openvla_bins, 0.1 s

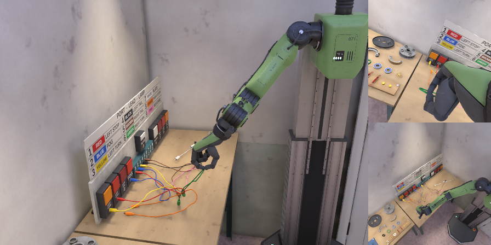R 69 165 1148, 4 97 23, -94 -4 33, 0, tips 17 37 107, 19 50 108, 7 44 65, -10 43 57. Base. Camera 877, -4 -92 -39

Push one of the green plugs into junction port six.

129 127 127 127 127 128 0 128 128 128 128 128 128 128 128 128 128 128 128 128 128 128
